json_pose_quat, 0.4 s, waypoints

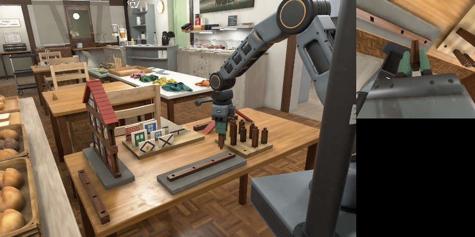R 454 186 156, 0 0 -100, 83 -55 1, 20. Base. Camera -402 496 521, 93 -16 -33, -18 -98 -4
{"arm": {"position": [0.454, 0.186, 0.156], "rotation": [0.003, 0.880, 0.474, 0.001], "gripper": 0.020}, "base": [0.000, 0.000, 0.000]}

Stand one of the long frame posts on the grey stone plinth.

{"arm": {"position": [0.411, 0.285, 0.156], "rotation": [0.001, 0.749, 0.663, 0.002], "gripper": 0.000}}
